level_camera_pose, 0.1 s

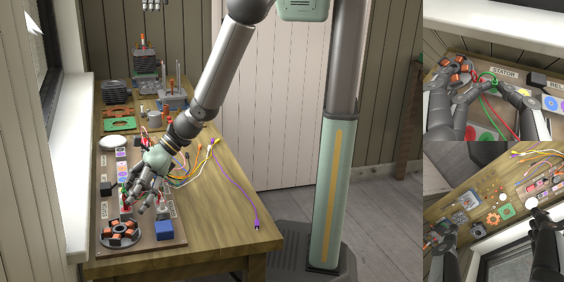R -188 232 1641, 0 100 0, -24 0 -97, 126, tips 0 -75 145, 23 74 147, 0 74 147, -23 74 147. L -223 614 1004, -68 65 -33, -43 2 90, 6, tips 0 14 145, 23 -76 145, 0 -10 146, -23 -76 145. Base. Camera 686, 0 43 90, 100 1 0
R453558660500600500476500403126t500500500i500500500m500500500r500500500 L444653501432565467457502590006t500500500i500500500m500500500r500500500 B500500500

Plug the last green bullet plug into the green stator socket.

L444655501432565467457502590000t500485494i500499500m500521489r500499500
